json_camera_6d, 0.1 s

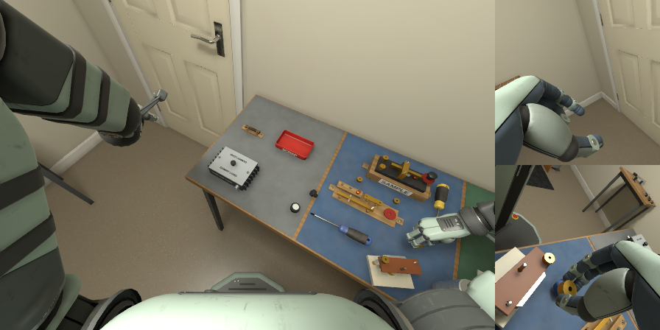R 453 207 580, 0 63 78, -100 -6 4, 12, tips 12 26 104, 20 50 105, 5 49 105, -8 36 47. L -263 -135 575, 19 -1 98, 81 57 -15, 18, tips 13 -18 105, 13 -61 106, 6 -37 62, -9 -34 55. Base. Head 0 58. Camera 747, 0 -53 -85
{"right": {"position": [0.453, 0.207, 0.580], "rotation": [-0.072, 0.775, -0.628, -0.997, -0.056, 0.045], "gripper": 0.012, "thumb": [0.012, 0.026, 0.104], "index": [0.020, 0.050, 0.105], "middle": [0.005, 0.049, 0.105], "ring": [-0.008, 0.036, 0.047]}, "left": {"position": [-0.263, -0.135, 0.575], "rotation": [0.560, -0.820, -0.117, 0.807, 0.572, -0.148], "gripper": 0.018, "thumb": [0.013, -0.018, 0.105], "index": [0.013, -0.061, 0.106], "middle": [0.006, -0.037, 0.062], "ring": [-0.009, -0.034, 0.055]}, "base": [0.000, 0.000, 0.000], "head": [0.001, 1.013]}

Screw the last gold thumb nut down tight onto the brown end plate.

{"right": {"position": [0.475, 0.247, 0.582], "rotation": [-0.081, 0.836, -0.542, -0.997, -0.060, 0.057], "gripper": 0.000, "thumb": [0.013, 0.039, 0.100], "index": [0.018, 0.043, 0.103], "middle": [0.005, 0.043, 0.103], "ring": [-0.008, 0.035, 0.048]}, "left": {"position": [-0.263, -0.135, 0.575], "rotation": [0.560, -0.820, -0.117, 0.807, 0.572, -0.148], "gripper": 0.018, "thumb": [0.013, -0.018, 0.105], "index": [0.012, -0.061, 0.105], "middle": [0.006, -0.037, 0.062], "ring": [-0.009, -0.034, 0.055]}, "base": [0.000, 0.000, 0.000], "head": [-0.002, 1.011]}
